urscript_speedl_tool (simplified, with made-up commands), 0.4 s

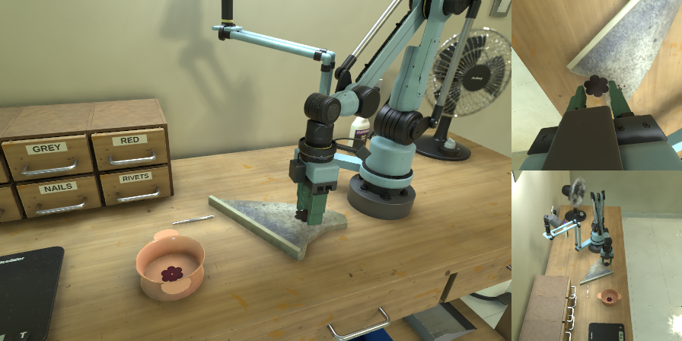R 123 382 546, 1 100 -1, -27 1 96, 44. Camera 456, 2 47 88, 100 -4 0

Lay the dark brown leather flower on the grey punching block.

speedl(in_tool([0.071, 0.145, 0.041, 0.00, 0.00, 0.00]), a=5)
rq_move(149)
